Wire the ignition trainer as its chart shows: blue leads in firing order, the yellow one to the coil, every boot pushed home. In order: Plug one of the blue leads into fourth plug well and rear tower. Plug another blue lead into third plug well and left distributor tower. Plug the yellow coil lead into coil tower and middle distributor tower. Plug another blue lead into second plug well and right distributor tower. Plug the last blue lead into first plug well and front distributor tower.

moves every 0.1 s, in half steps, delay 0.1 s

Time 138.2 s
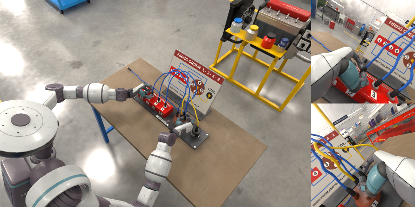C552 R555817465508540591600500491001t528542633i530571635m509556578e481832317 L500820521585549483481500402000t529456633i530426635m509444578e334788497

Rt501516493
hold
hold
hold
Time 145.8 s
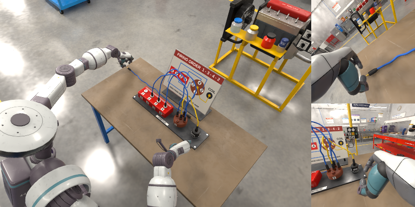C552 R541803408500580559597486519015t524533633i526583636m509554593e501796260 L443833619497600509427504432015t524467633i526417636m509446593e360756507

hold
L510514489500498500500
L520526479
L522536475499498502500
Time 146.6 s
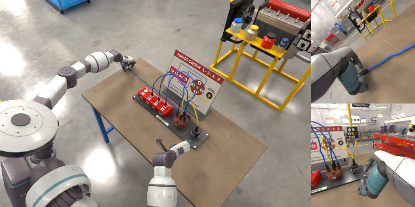C552 R541803408500580559597486519015t524533633i526583636m509554593e501796260 L448841614496600509428503431015t524467633i526417636m509446593e361759506

L500520500
L500516500
R500502500
hold
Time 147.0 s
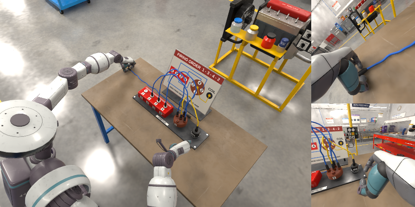C552 R540803407500580559597486519015t524533633i526583636m509554593e501796260 L448842614497600509428504431015t524466633i526417635m509446593e363761506

hold
hold
Lt500497501i500503501
Lt500495501i500504501
hold
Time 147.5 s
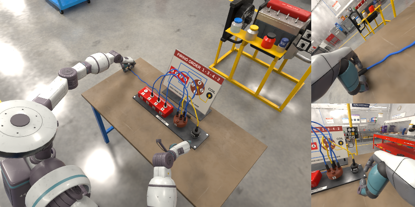C552 R540803407500580559597486519015t524533633i526583636m509554593e500796259 L448842614497600509428504431013t524465633i526419635m509446593e363761506

Li500504501
Li500504501
Li500504501
Lt500498500i500504501
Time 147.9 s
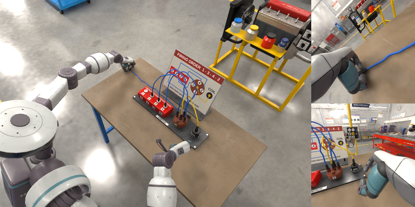C552 R540803407500580559597486519015t524533633i526583636m509554593e500796259 L448842614497600509428504431007t524462633i526423635m509446593e363761506

Lt500497500i500504501
Lt500497500i500504501
Lt501501500i500499501
Lt501496498i500503498m500500498
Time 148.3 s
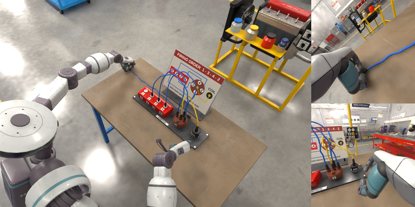C552 R540803407500580559597486519015t524533633i526583636m509554593e501796259 L448842614497600509428504431003t524460633i527427635m509446593e363761506

Lt502491496i502508496m500501496
Lt502488495i502511495
Lm500500496
Lt502488496i502511496m500500496
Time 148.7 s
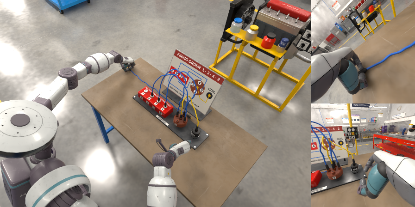C552 R540803407500580559597486519015t524533633i526583636m509554593e501796259 L448843614497600509428503431000t524458632i527428633m509446589e363761506

Lm500500496
Lm500500496
hold
Lm500500496
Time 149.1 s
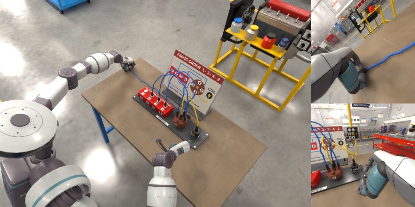C552 R540803407500580559597486519015t524533633i526583636m509554593e501796259 L448843614497600509428504431000t524458632i528428634m509446584e363761506

L499506497t502487494i501512494
L496484494503500499500t502486494i501513494m500499497
L491454491505500496500t502484493i502515493e437462517
L486414488508500493500t503484493m500498498
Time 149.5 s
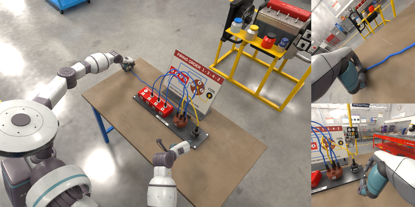C552 R541804408500580559597486519015t524533633i526583636m509554593e501796259 L448841614497599510428505430000t524458632i527429634m509445580e361760506

L481390484507500490500
L483380480507500490500
L482382482507500490500e416444507
L486382484507500490500e425446502
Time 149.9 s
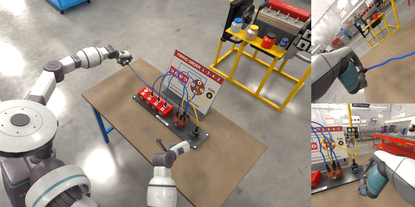C552 R540803407500580560597486519015t524533633i526583636m509554593e500796259 L444820611503599516429513431001t523458632i527429634m509444579e343749510

L484382483507500490500e428454497
L484380483507502490500e437460497
L482380482507502490500e440462494
L482384482507500490500e445466492
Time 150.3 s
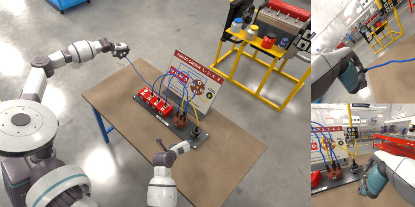C552 R541803408500580559597486519015t524533633i526583636m509554593e501796259 L441796608509597522430522432001t523458632i527429634m509444578e328739510

L484378483509500491500e449468490
L485382481509500491500e454470490
L486384479507500490500e456472489
L486386479507500490500e463476493
